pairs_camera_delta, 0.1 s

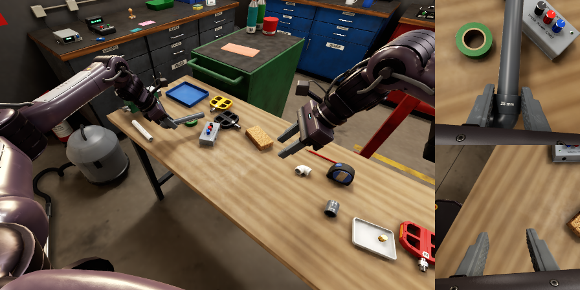R 174 2 519, -50 52 70, 18 -72 67, 46. L -177 -86 767, 46 44 77, 45 64 -63, 32. Base. Head 20 47. Camera 1403, 0 -68 -73

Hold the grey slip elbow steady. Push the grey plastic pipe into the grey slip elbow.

R: position x=+0 y=+0 z=+0 | L: position x=-5 y=+18 z=+26 rotation rx=+0.0 ry=-0.9 rz=-0.7 grip=-31 | base forward=+0 left=+0 turn_left=+0.0
